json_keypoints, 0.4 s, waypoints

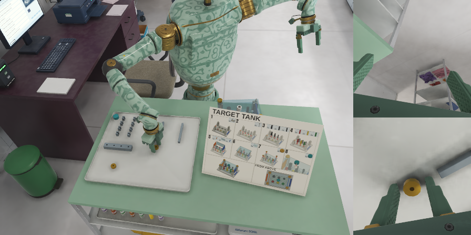R 411 -510 20, 1 1 -100, -53 85 0, 39. L 428 378 231, 38 0 -92, 0 100 0, 110. Base. Camera 1189 -738 1056, -62 28 -73, 49 87 -8
{"right": {"points": [409.1, -511.0, 140.0, 426.3, -534.8, 20.0, 395.1, -484.8, 20.0]}, "left": {"points": [381.8, 378.3, 341.8, 427.8, 443.0, 230.8, 428.1, 313.0, 231.3]}, "base": [0.0, 0.0, 0.000]}

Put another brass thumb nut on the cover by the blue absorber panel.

{"right": {"points": [407.9, -510.8, 139.6, 415.9, -518.3, 19.7, 405.3, -501.4, 19.6]}}
